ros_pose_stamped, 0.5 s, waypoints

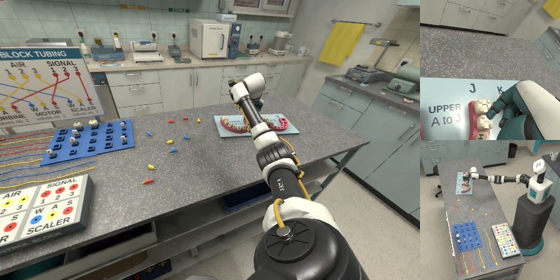R 447 -737 971, 4 1 -100, 25 -97 0, 20, tips 15 22 124, 15 71 126, 6 43 74, -10 41 65, -22 40 58. Base. Head -46 35. Camera 98 -69 1385, 51 -58 -63, -71 -70 6
pose: {position: {x: 0.4467, y: -0.7373, z: 0.9708}, orientation: {x: -0.992, y: -0.127, z: -0.022, w: 0.002}}
gripper: {position: 0.0196}
thumb: {thumb_x: 0.0154, thumb_y: 0.0225, thumb_z: 0.1244}
index: {index_x: 0.0152, index_y: 0.0711, index_z: 0.1257}
middle: {middle_x: 0.0064, middle_y: 0.0431, middle_z: 0.0736}
ring: {ring_x: -0.0099, ring_y: 0.0409, ring_z: 0.0653}
little: {little_x: -0.0218, little_y: 0.0397, little_z: 0.0582}
base: {forward: 0.0000, left: 0.0000, turn_left: 0.000}
head: {pan: -0.799, tilt: 0.618}

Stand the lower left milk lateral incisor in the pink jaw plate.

pose: {position: {x: 0.5709, y: -0.5838, z: 0.9725}, orientation: {x: -0.961, y: -0.277, z: -0.004, w: -0.001}}
gripper: {position: 0.0193}
thumb: {thumb_x: 0.0153, thumb_y: 0.0226, thumb_z: 0.1244}
index: {index_x: 0.0151, index_y: 0.0707, index_z: 0.1257}
middle: {middle_x: 0.0064, middle_y: 0.0438, middle_z: 0.0741}
ring: {ring_x: -0.0099, ring_y: 0.0399, ring_z: 0.0663}
little: {little_x: -0.0214, little_y: 0.0387, little_z: 0.0597}
base: {forward: 0.0000, left: 0.0001, turn_left: 0.000}
